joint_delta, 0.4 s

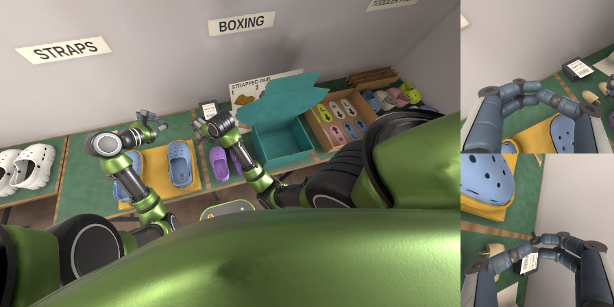R joints -27 2 123 7 -105 -3, 520 40 997, 69 52 -50, 46 22 86, 8, tips 0 -14 129, 12 13 131, -12 8 130. L joints 12 0 139 50 -104 50, 539 186 1110, 88 -16 -44, -35 -85 -40, 0, tips 0 6 128, 12 -3 130, -12 -3 130. Torso joints 638. Base. Camera 90 -14 1620, 39 -10 -92, -25 -97 0

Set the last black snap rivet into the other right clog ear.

R568395458885538679498t500501499i500498499m500500500 L500500499499500500500t500500500i500500499m500500499 B500500500
